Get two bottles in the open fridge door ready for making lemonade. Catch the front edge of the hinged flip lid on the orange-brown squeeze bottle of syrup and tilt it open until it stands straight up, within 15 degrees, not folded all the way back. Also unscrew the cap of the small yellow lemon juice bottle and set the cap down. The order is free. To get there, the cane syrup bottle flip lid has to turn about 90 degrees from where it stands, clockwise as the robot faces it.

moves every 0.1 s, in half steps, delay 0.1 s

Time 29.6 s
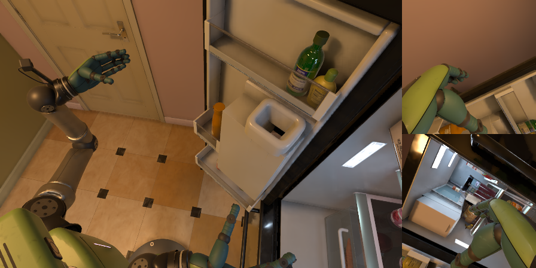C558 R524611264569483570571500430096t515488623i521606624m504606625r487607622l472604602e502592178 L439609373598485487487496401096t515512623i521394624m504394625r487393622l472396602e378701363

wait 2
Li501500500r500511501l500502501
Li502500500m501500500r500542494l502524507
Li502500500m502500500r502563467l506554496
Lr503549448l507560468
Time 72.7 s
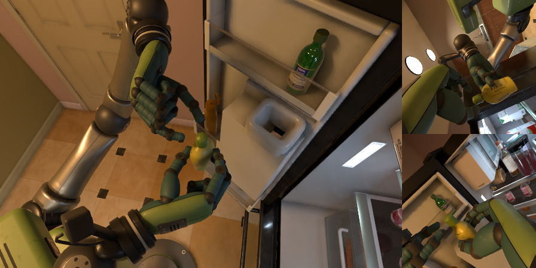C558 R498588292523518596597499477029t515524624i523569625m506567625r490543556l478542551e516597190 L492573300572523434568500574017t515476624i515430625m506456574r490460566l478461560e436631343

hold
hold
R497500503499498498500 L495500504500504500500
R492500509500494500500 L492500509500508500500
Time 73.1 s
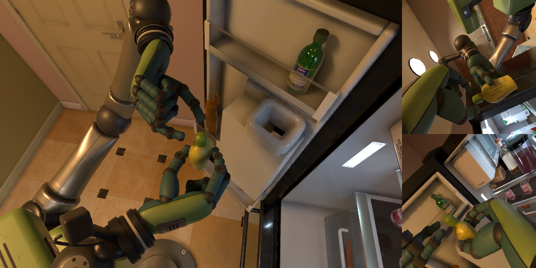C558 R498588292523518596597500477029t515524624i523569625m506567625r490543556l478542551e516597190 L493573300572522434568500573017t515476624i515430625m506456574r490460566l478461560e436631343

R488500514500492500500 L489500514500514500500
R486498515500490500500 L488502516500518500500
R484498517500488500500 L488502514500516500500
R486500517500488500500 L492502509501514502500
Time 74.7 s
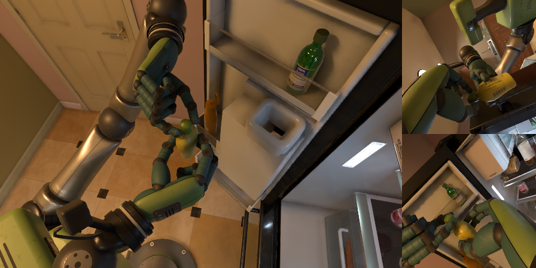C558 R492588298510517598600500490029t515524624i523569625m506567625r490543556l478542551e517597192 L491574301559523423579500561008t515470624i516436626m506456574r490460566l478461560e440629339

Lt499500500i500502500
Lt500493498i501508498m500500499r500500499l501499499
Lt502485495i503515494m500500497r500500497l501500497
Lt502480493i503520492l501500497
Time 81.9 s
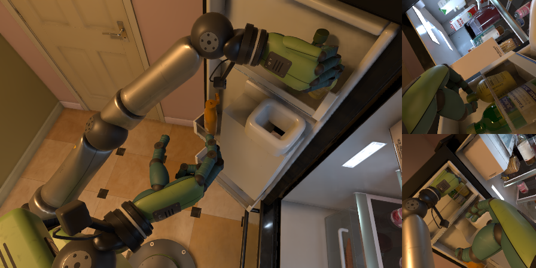C558 R492588298510517598600500490062t515508625i524585625m507585625r490540566l479540559e516597192 L558573330591516537463497593005t515467624i515439625m507455562r490457556l478458551e443614321

L504520505492500509500
L502516501
L501512502
L499508502
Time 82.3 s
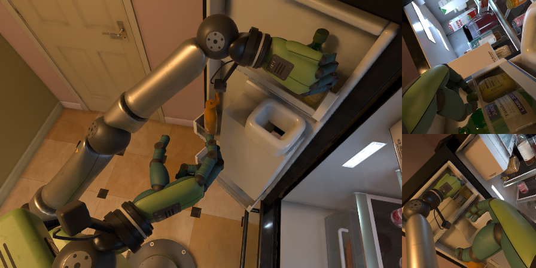C558 R492587298510517598600500490062t515508625i524585625m507585625r490540566l479540559e516597192 L559578330590522536463500593005t515467624i515439625m507455562r490457556l478458551e443615322

hold
hold
hold
L502502499498494501500
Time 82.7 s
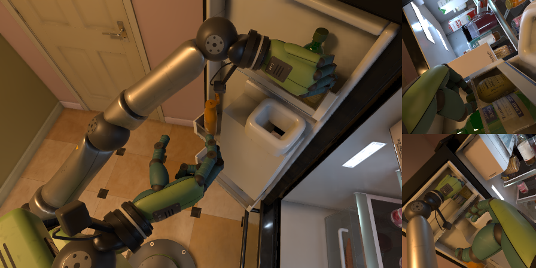C558 R492587298510517598600500490062t515508625i524585625m507585625r490540566l479540559e516597192 L559578331590522537463500593005t515467624i515440625m507455562r490457556l478458551e443615323

L502502499498488501500e484490511
L501502498500480500500
L503502495502472499500
L503502497500470500500
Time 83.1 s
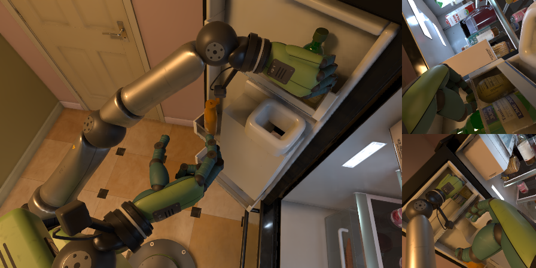C558 R492587298510517598600500490062t515508625i524585625m507585625r490540566l479540559e516597192 L559578331586523547452500588005t514467624i515440625m507455562r490457556l478458551e439612325

L503502497500470500500t504480493
L503502497500468500500
L505502496501468502500
L505502496501470502500
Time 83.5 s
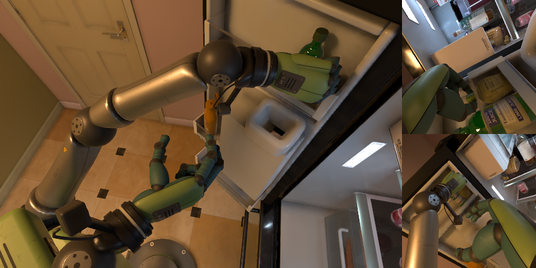C558 R492587298510517598600500490062t515508625i524585625m507585625r490540566l479540559e516597192 L559578330573523565433500575005t515467624i515439625m507455562r490457556l478458551e437607319

L503500497502472499500
L501498498502480499500e510496476
L502496499500490500500
L502494501
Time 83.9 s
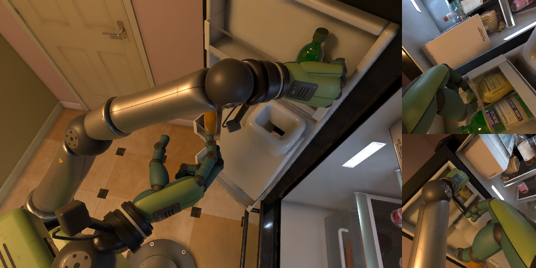C558 R492587298510517598600500490062t515508625i524585625m507585625r490540566l479540559e516597192 L559578330561523576422500562005t516467624i515440625m507455562r490457556l478458551e439606314

L500492500
hold
hold
hold
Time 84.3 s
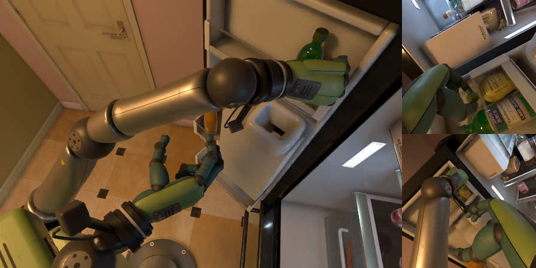C558 R492587298510517598600500490062t515508625i524585625m507585625r490540566l479540559e516597192 L559577330560523577421500562005t516467624i515440625m507455562r490457556l478458551e440606313

L500496500500502500500
L498490501500506500500
L496486499500514500500
L491482497500520500500
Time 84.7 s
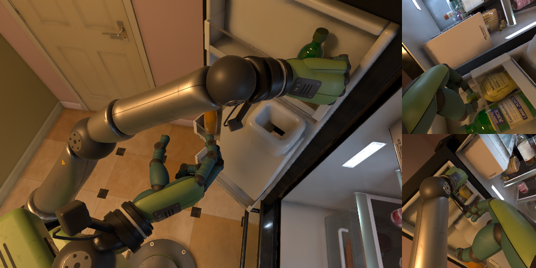C558 R492587298510517598600500490062t515508625i524585625m507585625r490540566l479540559e516597192 L559576330563523575424500564005t516467624i515440625m507455562r490457556l478458551e440606314

L477484486500524500500
L463488474500526500500
L452494466498526501500
L447502468498524501500
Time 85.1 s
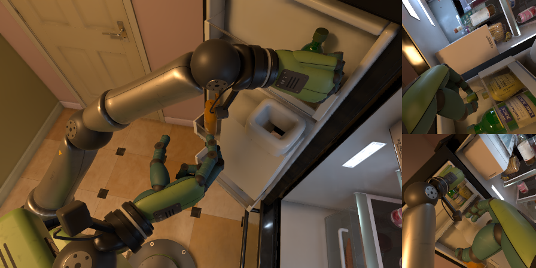C558 R492587298510517598600500490062t515508625i524585625m507585625r490540566l479540559e517597192 L553573326575522562436500577005t516467624i515440625m507455562r490457556l478458551e432606323

L443520484498522501500
L440536508498518501500
L438554529499514502500
L437568542499512502500
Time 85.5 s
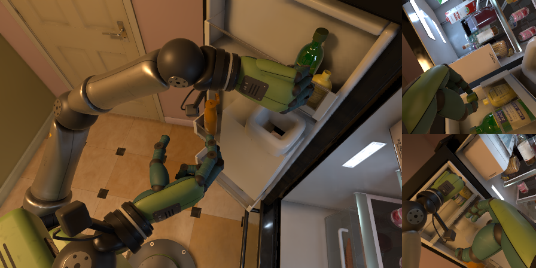C558 R492588298510517598600500490062t515508625i524585625m507585625r490540566l479540559e517597192 L541578324584523550449500586005t516467624i515440625m507455562r490457556l478458551e419610340

L435574549499510502500e427550576
L434574553497510503500e428552567
L438572550497510503500
L443574546499508504500
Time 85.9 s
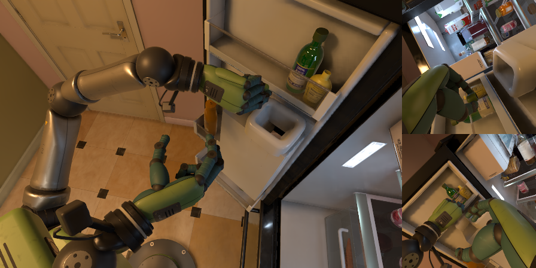C558 R492587298510517598600500490062t515508625i524585625m507585625r490540566l479540559e517597191 L527593334587524543455500589005t516467624i515440625m507455562r490457556l478458551e403622356

L461572537499506504500
L479572529499504502500e468546526
L497568520e480536518
L506560513e491528513
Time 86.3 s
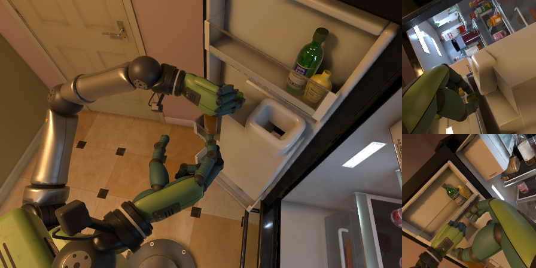C558 R492588298510517598600500490062t515508625i524585625m507585625r490540566l479540559e517597192 L520609342588525540459500591005t516467624i515440625m507455562r490457556l478458551e396633362

L509548508e497520509
L506534505e497514505
L502522501e497508503
L500516500t501480493e497506503
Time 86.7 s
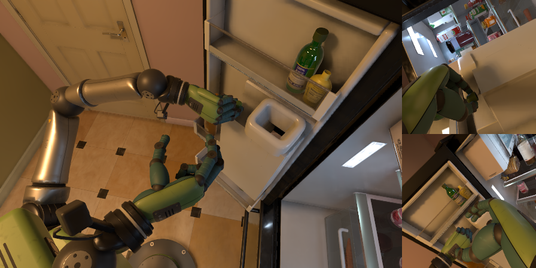C558 R492587298510517598600500490062t515508625i524585625m507585625r490540566l479540559e516597192 L521618343588526540459500591005t516467624i515440625m507455562r490457556l478458551e395636364

L500510500e499504502
L500506500500502500500e498502501
L500504500e500502500
hold
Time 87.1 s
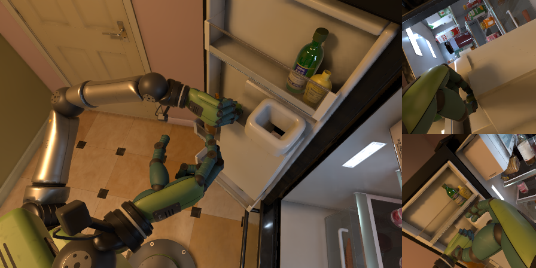C558 R492587298510517598600500490062t515508625i524585625m507585625r490540566l479540559e516597192 L521620343588526539459500591005t515467624i515440625m507455562r490457556l478458551e394637364

hold
L500502500
L500504500t502485495i502514495
Lt501495499i501505499
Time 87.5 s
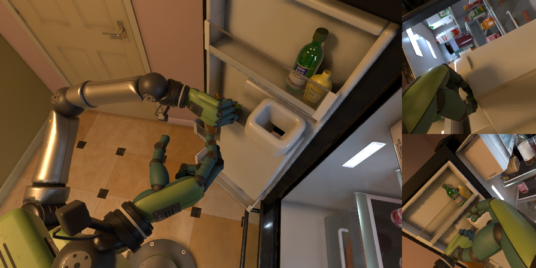C558 R492587298510517598600500490062t515508625i524585625m507585625r490540566l479540559e516597192 L521620343588526539459500591005t515467624i515439625m507455562r490457556l478458551e394637364

Lt500501500i500499500
Lt500501500i500499500
Lt500502500i500499500
Lt501502500i500498500
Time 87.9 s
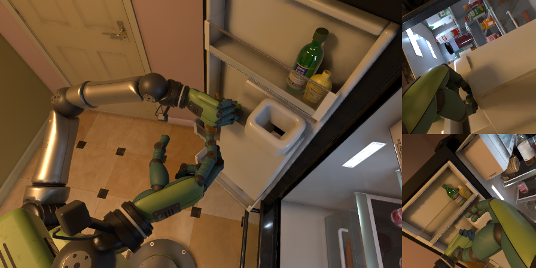C558 R492587298510517598600500490062t515508625i524585625m507585625r490540566l479540559e516597192 L521621343588526539459500591008t514469624i515437626m507455562r490457556l478458551e394637364

Lt501506500i500495500m500500502r500501502l500501501
Li500494500
Lt500504500m500501507r500501505l500501504
Lt500502500m500500506r500501504l500501503
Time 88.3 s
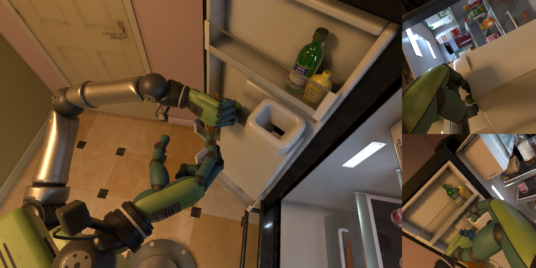C558 R492588298510517598600500490062t515508625i524585625m507585625r490540566l479540559e516597192 L521621343588526539459500591016t515475624i515432626m507455564r490458557l478459552e394637364

Lm500500506r500501507l501501506
Lm500500502
Lm499500502r500500504l501501504
Lm499500502r500500502l500500502
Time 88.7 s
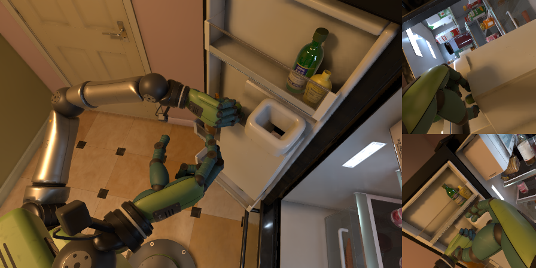C558 R492587298510517598600500490062t515508625i524585625m507585625r490540566l479540559e516597192 L521621343588526539459500591018t515476624i515430626m507456571r490460565l479461558e394637364

L498498499m500500502l500500501
L490494495m500500502
L478492490
L467488487m500501501
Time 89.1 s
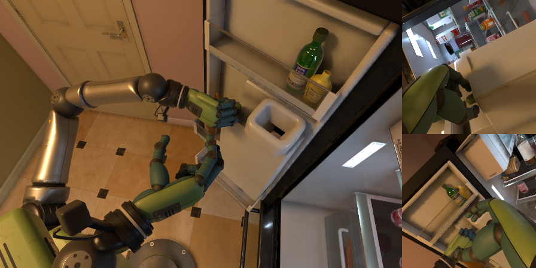C558 R492588298510517598600500490062t515508625i524585625m507585625r490540566l479540559e516597192 L520620342588526539459500591018t515476624i515430626m506456573r490460566l479461559e392637364

L457486483
L440488480
L422490477e430496498
L410490477e421498494
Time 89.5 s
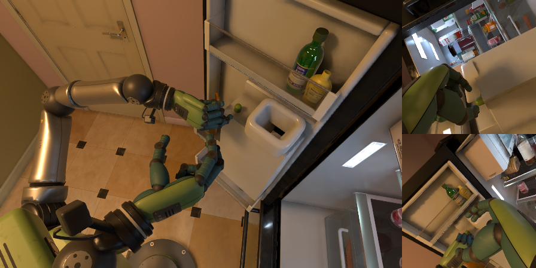C558 R492588298510517598600500490062t515508625i524585625m507585625r490540566l479540559e516597191 L508618339588526539459500591017t515476624i515430626m506457574r490460566l479461559e381636365

L409490475
L425494479
L445496485
L472498492
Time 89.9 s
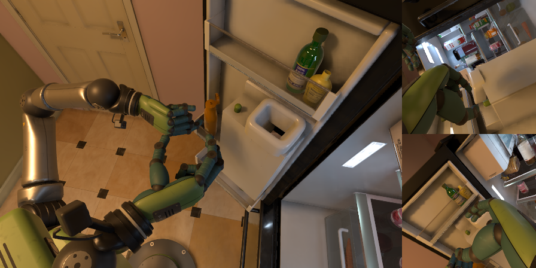C558 R492587298510517598600500490062t515508625i524585625m507585625r490540566l479540559e517597191 L490616334588525539459500591017t515476624i515430626m506457574r490460566l479461559e368638364

hold
hold
hold
hold
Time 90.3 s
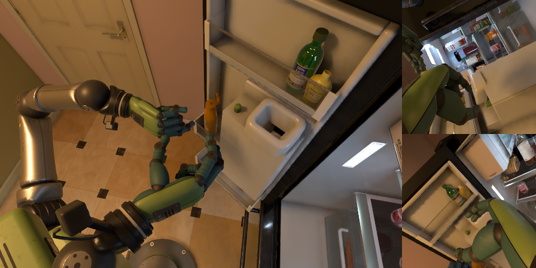C558 R492588298510517598600500490062t515508625i524585625m507585625r490540566l479540559e516597192 L488616333588526539459500591017t515476624i515430626m506457574r490460566l479461559e367638364

hold
hold
hold
hold
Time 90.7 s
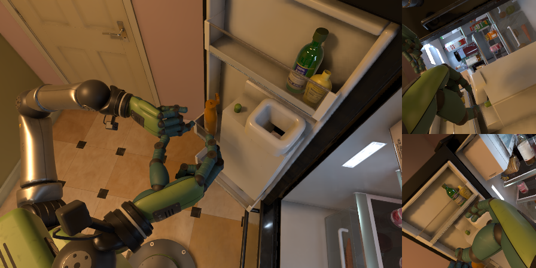C558 R492587298510517598600500490062t515508625i524585625m507585625r490540566l479540559e516597192 L488616333588526539459500591017t515476624i515430626m506457574r490460566l479461559e367638364

hold
hold
hold
hold
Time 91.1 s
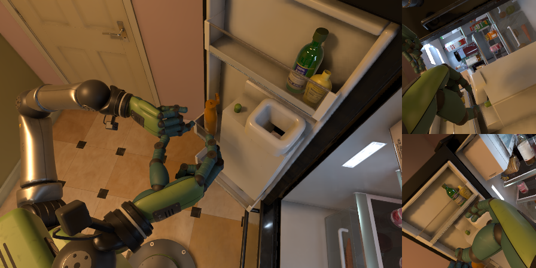C558 R492587298510517598600500490062t515508625i524585625m507585625r490540566l479540559e516597192 L488616333588526539459500591017t515476624i515430626m506457574r490460566l479461559e367638364

done
